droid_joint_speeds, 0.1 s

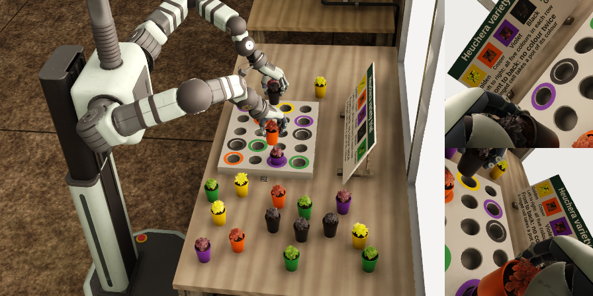R joints 116 2 58 95 35 6 -36, 505 90 152, 0 -1 -100, 75 66 -1, 38, tips 13 13 104, 17 64 105, 3 63 106, -10 58 102. L joints 125 71 47 117 47 19 -53, 488 328 134, 1 0 -100, -100 3 -1, 38, tips 14 -12 105, 17 -63 106, 3 -63 105, -10 -57 102. Torso joints 742. Base. Camera 692 -1399 1370, -18 74 -65, 98 17 -8

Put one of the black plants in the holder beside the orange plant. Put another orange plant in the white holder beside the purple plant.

[-0.25, -0.48, -0.05, -0.68, -0.14, -0.17, -0.14, 0.71, -0.001, 0.007, -0.010, 0.000, 0.000, 0.000, 0.000, 0.000, 0.000, 0.000, 0.000, 0.000, 0.21, 0.60, -0.06, 0.13, 0.15, -0.01, -0.43, 0.71, -0.017, 0.010, 0.001, 0.000, 0.000, 0.000, 0.000, 0.000, 0.000, 0.000, 0.000, 0.000, 0.000, 0.000, 0.000, 0.00]
